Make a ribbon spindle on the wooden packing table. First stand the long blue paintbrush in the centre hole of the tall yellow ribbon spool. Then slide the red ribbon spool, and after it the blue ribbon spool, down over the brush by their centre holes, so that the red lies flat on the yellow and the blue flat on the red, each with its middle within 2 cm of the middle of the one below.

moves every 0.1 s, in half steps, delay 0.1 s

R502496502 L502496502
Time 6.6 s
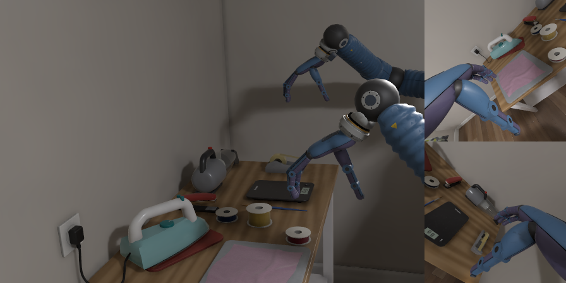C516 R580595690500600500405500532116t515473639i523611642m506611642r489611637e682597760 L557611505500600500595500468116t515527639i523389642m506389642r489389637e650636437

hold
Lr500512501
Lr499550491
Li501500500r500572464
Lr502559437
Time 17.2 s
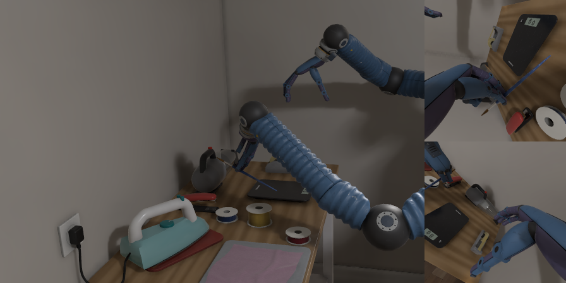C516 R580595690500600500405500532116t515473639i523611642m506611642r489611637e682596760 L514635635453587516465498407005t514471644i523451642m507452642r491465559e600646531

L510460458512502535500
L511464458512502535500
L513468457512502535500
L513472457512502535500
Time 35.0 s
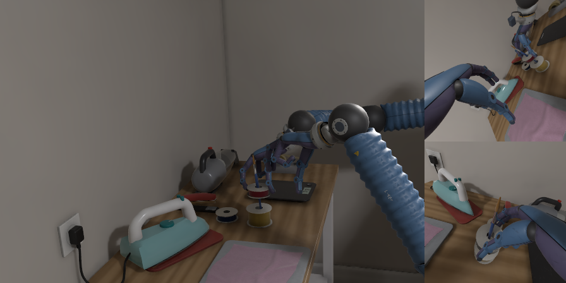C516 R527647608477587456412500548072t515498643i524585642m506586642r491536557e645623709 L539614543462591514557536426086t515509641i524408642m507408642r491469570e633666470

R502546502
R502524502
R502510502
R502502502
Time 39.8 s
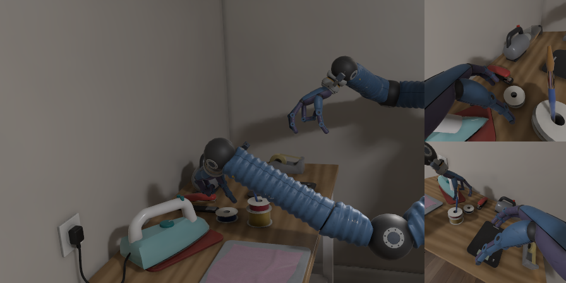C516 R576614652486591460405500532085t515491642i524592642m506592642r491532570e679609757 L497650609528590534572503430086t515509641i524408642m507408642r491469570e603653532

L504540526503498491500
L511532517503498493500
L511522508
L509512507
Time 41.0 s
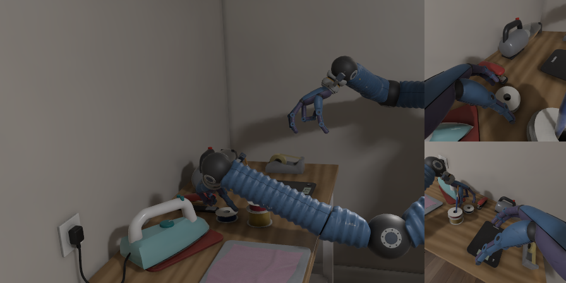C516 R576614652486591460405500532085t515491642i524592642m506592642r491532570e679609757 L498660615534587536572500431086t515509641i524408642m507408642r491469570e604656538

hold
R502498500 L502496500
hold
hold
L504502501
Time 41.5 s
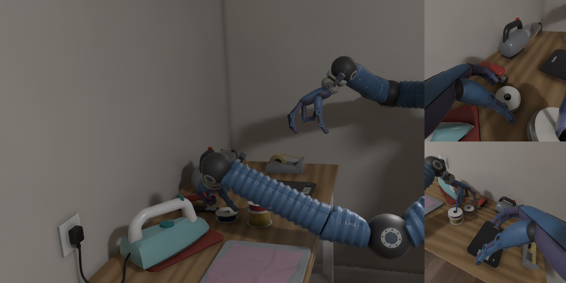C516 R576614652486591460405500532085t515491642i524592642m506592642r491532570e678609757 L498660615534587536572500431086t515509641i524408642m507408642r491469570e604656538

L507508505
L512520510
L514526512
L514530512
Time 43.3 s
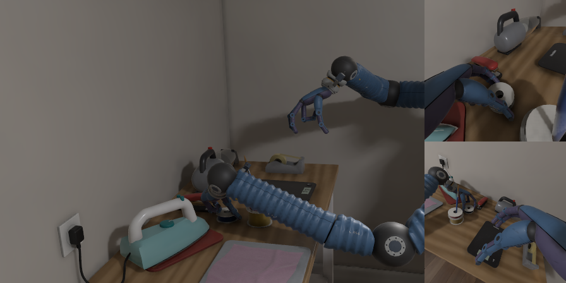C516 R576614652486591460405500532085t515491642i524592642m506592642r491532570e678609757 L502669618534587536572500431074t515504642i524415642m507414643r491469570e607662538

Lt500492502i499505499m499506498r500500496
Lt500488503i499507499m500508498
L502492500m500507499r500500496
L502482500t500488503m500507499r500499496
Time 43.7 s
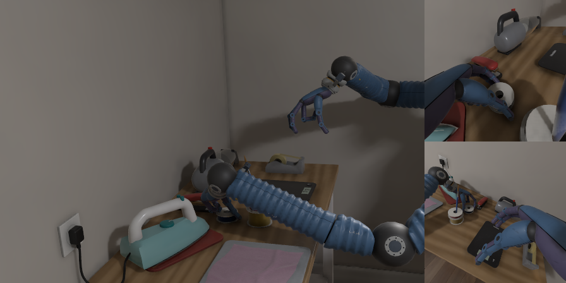C516 R576614652486591460405500532085t515491642i524592642m506592642r491532570e678609757 L502669618534587536572500431073t515503642i524416642m506415642r492469567e607662538

L499464494
L495444483i499506500r500499497
L489426469r500499497
L484412460
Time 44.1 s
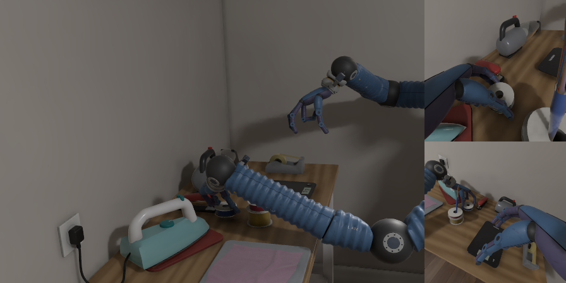C516 R576614652486591460405500532085t515491642i524592642m506592642r491532570e678609757 L501661616534587536572500431073t515503643i523416642m506414642r491467562e606659538

L485400458r500499497
L490392461
L493390469r499498498
L496388474500500498500
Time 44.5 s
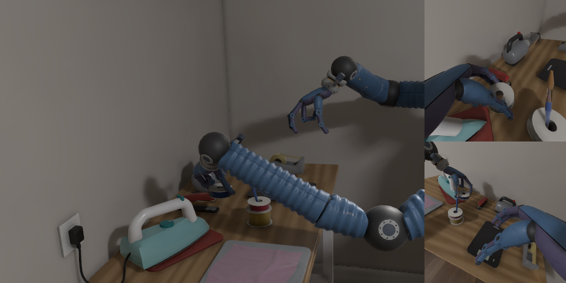C516 R576614652486591460405500532085t515491642i524592642m506592642r491532570e678609757 L497641608534587536572500431073t515503643i523416642m506414642r491466559e601648535

L500388476
L503388479
L517402491
L538424510
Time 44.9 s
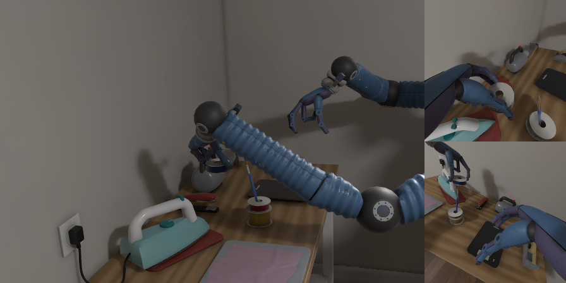C516 R575614652486591460405500532085t515491642i524592642m506592642r491532570e678609757 L497619603535586536572500431073t515503643i523416642m506414642r490465558e596635535

L561450527
L575466539
L574482535
L562498521
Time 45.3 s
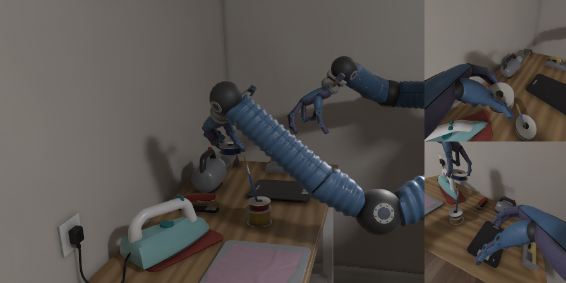C516 R576614652486591460405500532085t515491642i524592642m506592642r491532570e678609757 L510610609534587536572500431073t515503643i523416642m506414642r490465558e597637535

L543506505
L526508496
L513506494
hold
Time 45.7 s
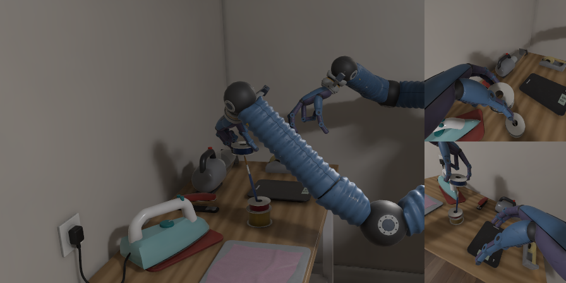C516 R576614652486591460405500532085t515491642i524592642m506592642r491532570e678609757 L517612610535587536572500431073t515503643i523416642m506414642r490465558e599644534

Lt500490502
hold
hold
L504500501
L505508503500500502500
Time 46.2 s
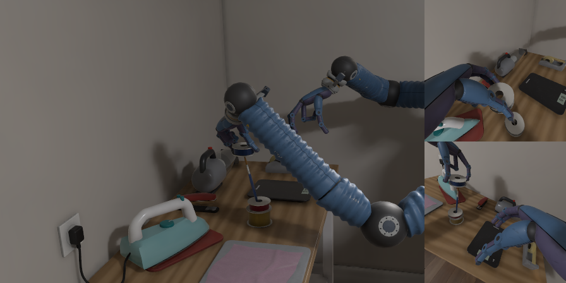C516 R576614652486591460405500532085t515491642i524592642m506592642r491532570e678609757 L517612610535586536572500431073t514503642i523416642m506415642r490465558e599645533

L506518501
L510528498
L515536496
L521542495
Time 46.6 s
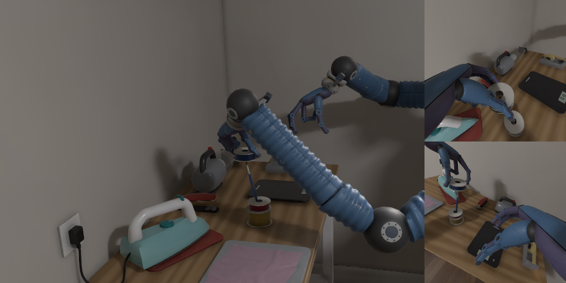C516 R576614652486591460405500532085t515491642i524592642m506592642r491532570e678609757 L519617610534587536572500431073t514503642i523416642m506415642r490465558e601648532

L529550491
L537556490
L535562490
L527568492
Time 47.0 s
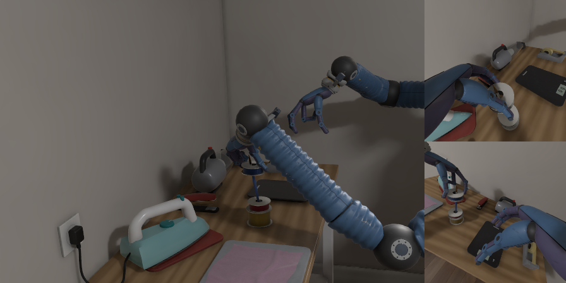C516 R576614652486591460405500532085t515491642i524592642m506592642r491532570e678609757 L525629608534587536572500431073t514503642i523416642m506415642r490465558e606658528

L515574494
L508576497
L502566500
L502548502
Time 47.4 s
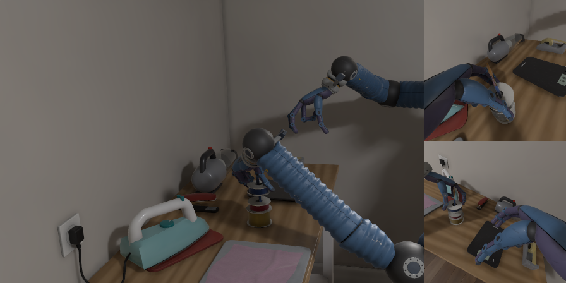C516 R576614652486591460405500532085t515491642i524592642m506592642r491532570e678609757 L527645607534587536572500431073t514503642i523416642m506415642r490465558e612669525

L502526502
L504512499
L502502500
hold
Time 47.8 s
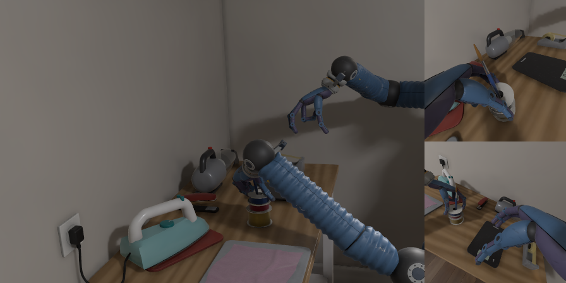C516 R576614652486591460405500532085t515491642i524592642m506592642r491532570e678609757 L527650607534587536572500431073t515503642i523416642m506415642r490465558e615673524

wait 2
Lt500495501i500503500m500503500
Lt499500500i500500501m500500501
Lt500501500i500499500m500499500
hold
Li500499499m500499499
Lt500501500i500499500m500499500
L502494498t500504500i500496500m500496500
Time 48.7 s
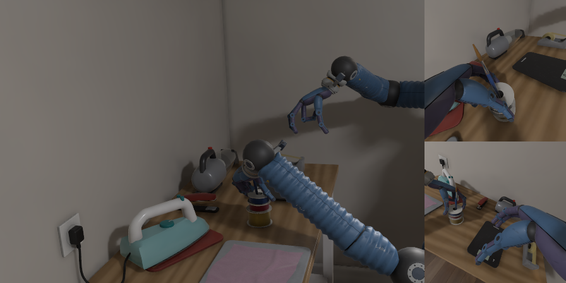C516 R576614652486591460405500532085t515491642i524592642m506592642r491532570e678609757 L527651607534587536572500431077t515505642i523414642m506413642r490465558e615673524

L497490494t500505499i500494500m500495500r500502505
L490480487r500502506
L482468478t500501500r501502507
L473454468t500499500r501501506
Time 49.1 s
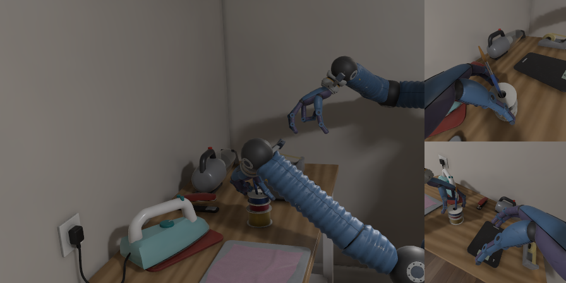C516 R575614652486591460405500532085t515491642i524592642m506592642r491532570e678609757 L525648605534587536572500431087t515510641i523408642m506408642r491467563e614672523

L465444459r501502506
L468436450r500501504
L478432441
L492432438
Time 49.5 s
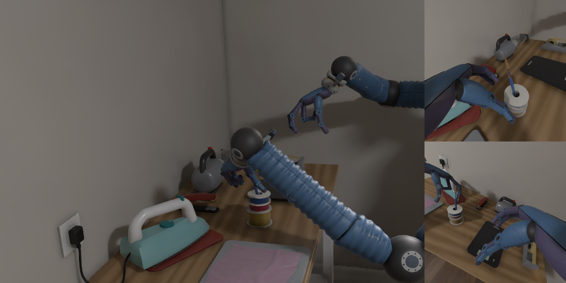C516 R575614652486591460405500532085t515491642i524592642m506592642r491532570e678609757 L519638596535587536572500431086t515509641i523408642m506408642r492468570e609663522

L507438440
L515452451
L513466466
L507480483
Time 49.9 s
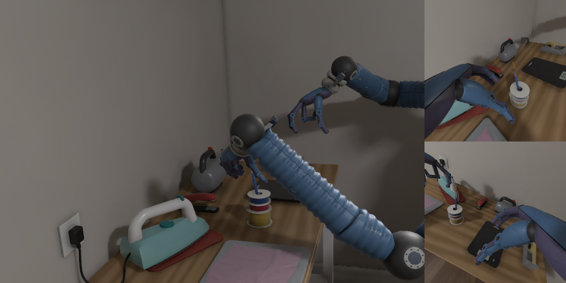C516 R576614652486591460405500532085t515491642i524592642m506592642r491532570e678609757 L519627585534587536572500431086t515509641i523408642m506408642r491468570e607657516

L505490493
hold
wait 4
L503496504
hold
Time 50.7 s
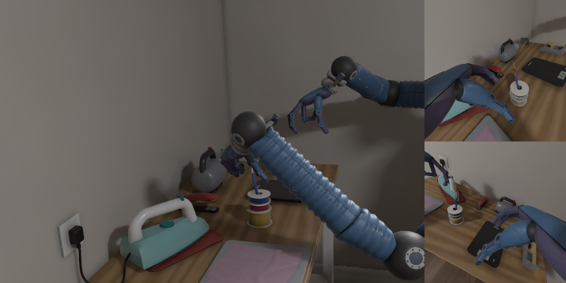C516 R575614652486591460405500532085t515491642i524592642m506592642r491532570e678609757 L520625583534587536572500431086t515509641i523408642m506408642r491468570e607656514

hold
hold
hold
hold
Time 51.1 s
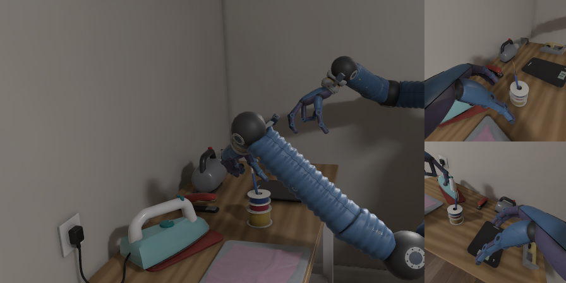C516 R575614652486591460405500532085t515491642i524592642m506592642r491532570e678609757 L520625583534587536572500431086t515509641i523408642m506408642r491468570e607656514

hold
hold
hold
hold
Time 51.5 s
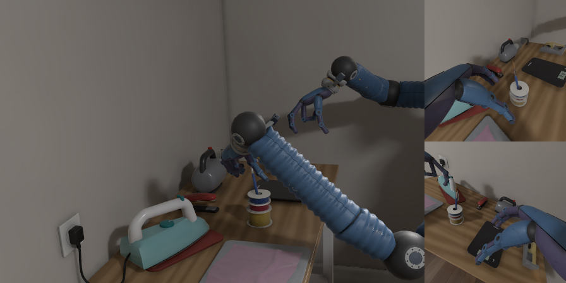C516 R575614652486591460405500532085t515491642i524592642m506592642r491532570e678609757 L520625583534587536572500431086t515509641i523408642m506408642r491468570e607656514

done
